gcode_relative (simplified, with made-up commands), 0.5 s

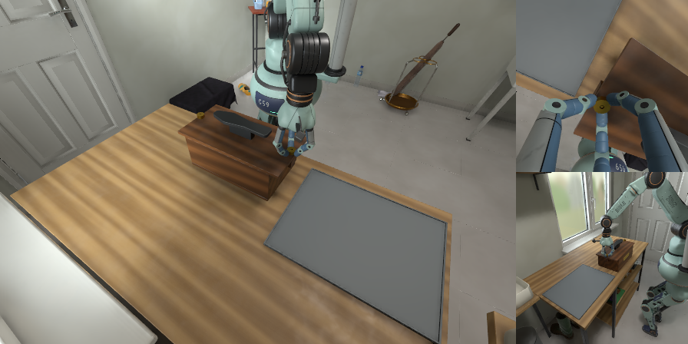R 402 271 142, -1 -1 -100, -1 -100 1, 18, tips 0 -17 145, 15 7 145, -15 8 145. Base. Camera 864 450 561, -59 -36 -72, -54 84 1

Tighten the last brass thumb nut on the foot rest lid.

G91 G1 X-0.1 Y-0.3 Z0.0 A0.0 B0.0 C0.0 S22.5
M100 (thumb) 0.0 -20.7 8.8
M100 (index) 26.7 8.4 14.2
M100 (middle) -21.4 17.5 14.4
